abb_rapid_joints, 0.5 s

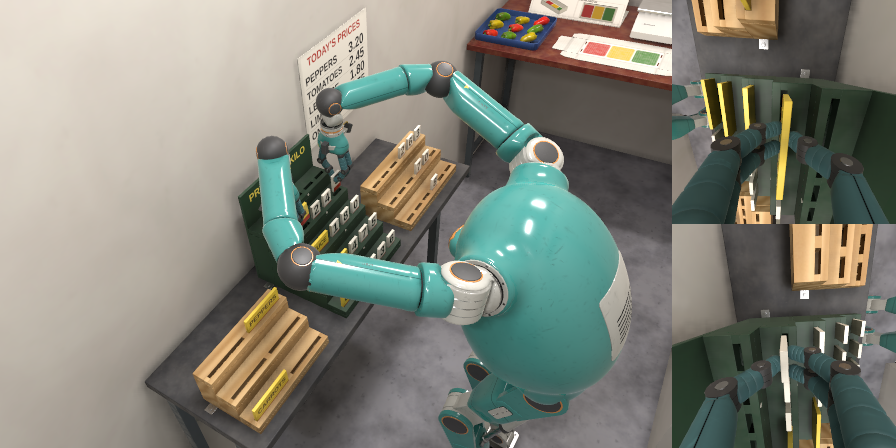R joints 135 44 -96 73 116 -88 -126, 567 -63 218, 3 -2 -100, -100 1 -3, 3, tips 0 -10 145, 12 10 146, -12 10 146. L joints 114 57 -64 80 -80 101 50, 568 160 221, 2 -7 -100, 100 0 2, 3, tips 0 11 145, 12 -9 147, -12 -10 146. Torso joints 417. Base. Camera -150 945 1191, 43 -59 -68, -85 -53 -7
T_ROB_R: MoveAbsJ [134.8,44.0,-95.9,72.7,116.3,-87.7,-125.9], vmax, fine, tool0;
T_ROB_R: g_MoveTo 2.9;
T_ROB_R: Set_thumb [0.0,-9.7,144.8];
T_ROB_R: Set_index [11.5,10.4,146.2];
T_ROB_R: Set_middle [-11.5,10.2,146.3];
T_ROB_L: MoveAbsJ [114.0,57.1,-64.4,79.7,-79.7,101.4,50.2], vmax, fine, tool0;
T_ROB_L: g_MoveTo 3.0;
T_ROB_L: Set_thumb [0.0,10.7,145.3];
T_ROB_L: Set_index [11.5,-9.0,147.1];
T_ROB_L: Set_middle [-11.5,-9.8,146.3];
Set_torso [416.7];
Set_base [0.0,0.0,0.0];

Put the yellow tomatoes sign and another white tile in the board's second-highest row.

T_ROB_R: MoveAbsJ [134.1,43.8,-95.6,71.9,116.7,-87.9,-126.9], vmax, fine, tool0;
T_ROB_R: g_MoveTo 0.0;
T_ROB_R: Set_thumb [0.0,2.0,139.8];
T_ROB_R: Set_index [11.5,0.8,142.4];
T_ROB_R: Set_middle [-11.5,-0.2,141.9];
T_ROB_L: MoveAbsJ [113.4,56.6,-65.0,79.7,-80.1,101.3,51.4], vmax, fine, tool0;
T_ROB_L: g_MoveTo 0.0;
T_ROB_L: Set_thumb [0.0,-0.7,140.0];
T_ROB_L: Set_index [11.5,2.0,142.4];
T_ROB_L: Set_middle [-11.5,-0.5,142.2];
